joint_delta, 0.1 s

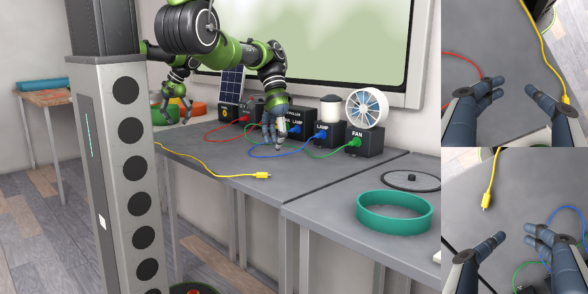R joints -19 -24 107 -26 -105 -53, 268 -192 81, 3 11 -99, 35 93 11, 29, tips 0 -23 145, 12 23 146, -12 22 146. L joints 6 -27 109 -26 -107 -49, 226 277 79, 3 -5 -100, -76 65 -6, 33, tips 0 26 146, 12 -25 147, -12 -25 146. Torso joints 824. Base. Camera -437 -927 371, 55 78 -28, 81 -59 -5

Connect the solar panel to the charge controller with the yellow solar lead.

R501495503502500504500t500500500i500500500m500500500 L514503495492503499501t500500500i500500500m500500500 B500500500
